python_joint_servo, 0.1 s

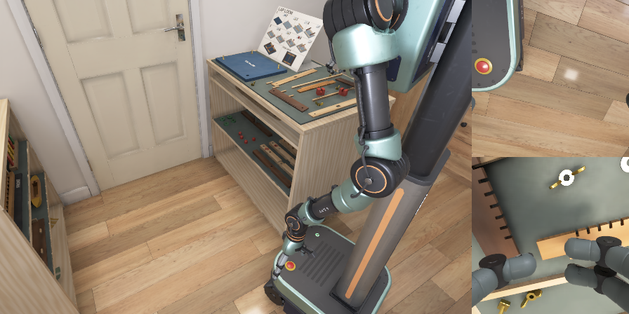R joints 18 47 60 44 -86 -82, 450 -607 870, 0 0 -100, 49 87 0, 21, tips 0 -19 129, 12 19 131, -12 18 131. L joints -32 4 66 0 -35 -89, 80 285 549, 0 6 -100, 3 100 6, 126, tips 0 75 145, 12 -74 147, -12 -74 147. Torso joints 798. Base. Camera -173 827 1480, 54 -57 -62, -73 -69 0
right.servo_j([0.313, 0.815, 1.041, 0.764, -1.504, -1.433])
right.gripper.move(0.021)
right.move_thumb(0.000, -0.019, 0.129)
right.move_index(0.012, 0.019, 0.131)
right.move_middle(-0.012, 0.018, 0.131)
left.servo_j([-0.557, 0.070, 1.158, -0.001, -0.605, -1.560])
left.gripper.move(0.126)
left.move_thumb(0.000, 0.075, 0.145)
left.move_index(0.012, -0.074, 0.147)
left.move_middle(-0.012, -0.074, 0.147)
torso.move(0.798)
base.move(0.000, 0.000, 0.000)

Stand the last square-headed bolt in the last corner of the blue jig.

right.servo_j([0.314, 0.815, 1.039, 0.763, -1.504, -1.434])
base.move(-0.026, -0.058, 0.053)
